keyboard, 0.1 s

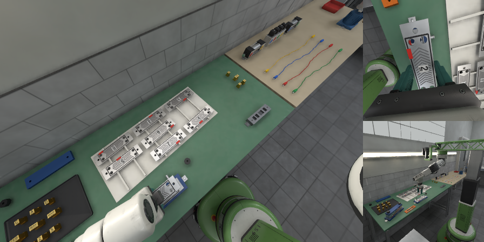R -97 525 -81, 0 100 0, -62 0 79, 53. Base. Head -37 66. Camera 1490, 0 91 41, 100 0 0

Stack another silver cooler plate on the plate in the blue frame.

> d3 s2 x9
